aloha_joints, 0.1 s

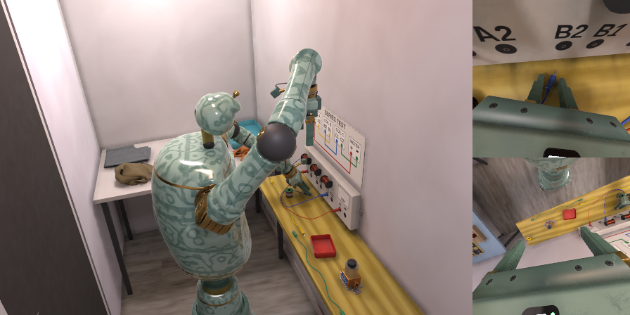R joints 150 23 -99 83 -92 140 -168, 333 -101 587, 0 0 -100, 0 100 0, 110. L joints 49 74 -82 96 53 -27 -135, 477 432 27, 60 -10 -79, -17 -99 -1, 28. Torso joints 432. Base. Camera 80 -1139 1072, 3 89 -46, 99 -8 -8
[0.855, 1.285, -1.427, 1.672, 0.923, -0.474, -2.362, 0.25, 2.622, 0.395, -1.722, 1.457, -1.610, 2.445, -2.937, 1.00, 0.432, 0.000, 0.000, 0.000]

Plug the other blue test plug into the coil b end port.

[0.838, 1.270, -1.426, 1.650, 0.898, -0.455, -2.354, 0.25, 2.622, 0.395, -1.722, 1.456, -1.610, 2.445, -2.937, 1.00, 0.432, 0.000, 0.000, 0.000]
